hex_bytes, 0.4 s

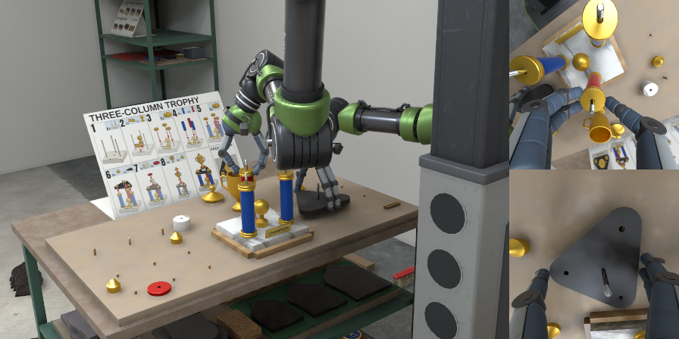R 132 587 1501, 0 100 0, 57 0 -82, 126, tips 0 -75 146, 12 74 147, -12 74 147. L -40 463 1379, 3 100 0, -100 3 0, 30, tips 0 23 145, 12 -24 146, -12 -23 146. Base. Camera 638, -1 32 95, 100 4 0

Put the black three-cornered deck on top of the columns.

7FB804843800800800000800800800800800800800800800800800800800800800E20800800800800800800800800800800800800
